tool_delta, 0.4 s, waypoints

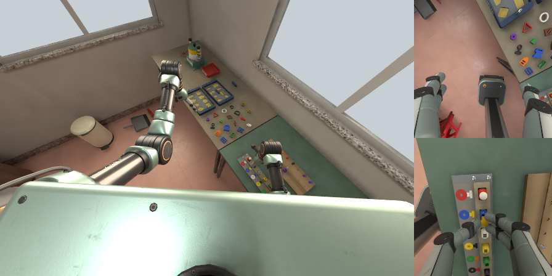R 286 787 244, 5 100 3, 85 -5 53, 6, tips 0 -12 146, 12 11 146, -12 11 147. L -137 591 488, 0 100 0, 100 0 -5, 126, tips 0 75 145, 12 -74 147, -12 -74 147. Base. Camera 853, 0 88 47, 100 0 0

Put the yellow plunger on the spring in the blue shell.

R499501505500500500497t500502499i500499500m500498499 L500500500500500500500 B500500500
